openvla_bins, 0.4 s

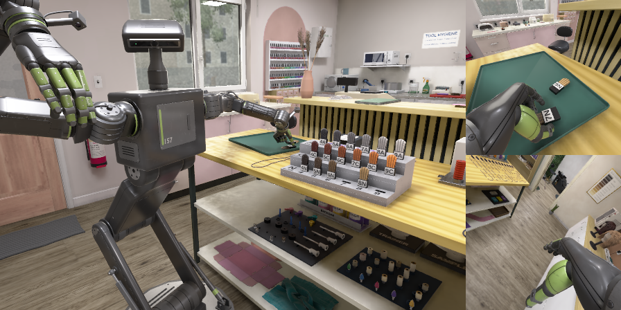R -282 -69 504, 2 96 28, 81 15 -57, 96, tips 15 -12 123, 21 106 124, 4 106 125, -13 107 122, -28 104 102. L 308 -67 1578, 52 74 43, 38 25 -89, 28, tips 15 -17 124, 15 -76 125, 7 -43 74, -10 -40 66, -22 -39 59. Base. Camera 421, -2 -96 -28

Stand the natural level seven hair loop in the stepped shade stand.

128 128 128 128 128 128 255 128 128 128 128 128 128 128 128 128 128 128 128 128 128 128 128 138 131 127 128 128 50 128 121 128 128 134 128 128 128 128 128 128 128 128 128 128 128 128 128
